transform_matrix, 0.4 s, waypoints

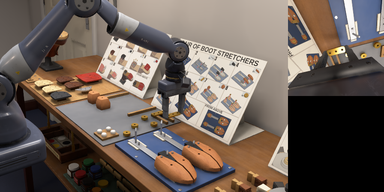R 569 -240 67, 0 0 -100, -100 6 0, 57. Base. Camera -248 -1079 577, 59 72 -36, 78 -63 2
matrix: -0.061 -0.998 0.000 0.569 -0.998 0.061 0.002 -0.240 -0.002 0.000 -1.000 0.067; gripper: 0.057
base: 0.000 0.000 0.000

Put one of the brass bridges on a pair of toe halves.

matrix: -0.061 -0.998 -0.001 0.511 -0.998 0.061 -0.001 -0.371 0.001 0.001 -1.000 0.078; gripper: 0.048
